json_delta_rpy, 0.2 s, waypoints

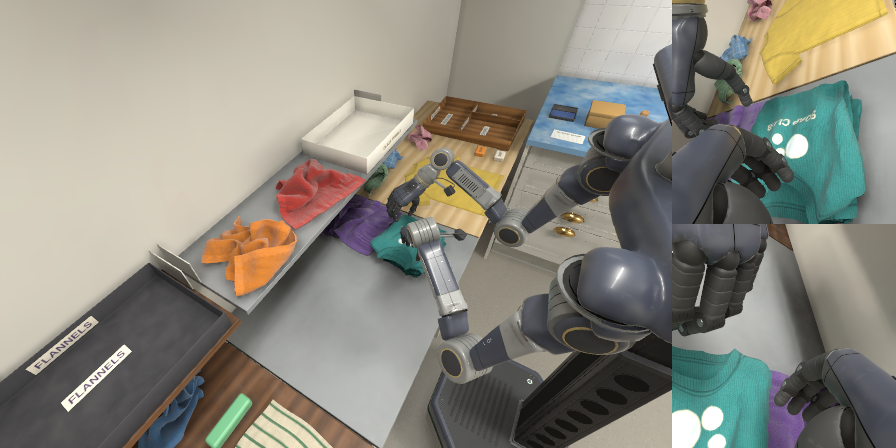R 548 -172 157, 11 -5 -99, 60 80 3, 40, tips 15 19 124, 21 74 125, 4 75 125, -13 75 122, -28 77 109. L 442 -53 150, 0 0 -100, -47 88 0, 40, tips 15 -19 124, 21 -74 125, 4 -74 125, -13 -75 122, -28 -76 110. Base. Camera 238 622 978, 43 -56 -71, -84 -54 -8

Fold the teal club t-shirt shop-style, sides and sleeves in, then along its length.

{"right": {"position": {"x": 8.4, "y": 16.4, "z": -5.7}, "rotation": {"roll": -0.6, "pitch": -0.9, "yaw": 7.0}, "thumb": {"thumb_x": -0.3, "thumb_y": 0.4, "thumb_z": 0.0}, "index": {"index_x": 0.0, "index_y": -0.3, "index_z": 0.0}, "middle": {"middle_x": 0.0, "middle_y": -0.8, "middle_z": 0.0}, "ring": {"ring_x": 0.0, "ring_y": 0.1, "ring_z": 0.0}, "little": {"little_x": 0.1, "little_y": 0.2, "little_z": 0.0}}, "left": {"position": {"x": -1.1, "y": -7.8, "z": -6.6}, "rotation": {"roll": 0.0, "pitch": 0.1, "yaw": -8.5}, "thumb": {"thumb_x": 0.1, "thumb_y": 0.2, "thumb_z": 0.0}, "index": {"index_x": 0.0, "index_y": -0.1, "index_z": 0.0}, "middle": {"middle_x": 0.0, "middle_y": -0.1, "middle_z": 0.0}, "ring": {"ring_x": 0.0, "ring_y": -0.1, "ring_z": 0.0}, "little": {"little_x": 0.1, "little_y": -0.2, "little_z": 0.0}}, "base": {"forward": 0.0, "left": -0.1, "turn_left": 0.0}}
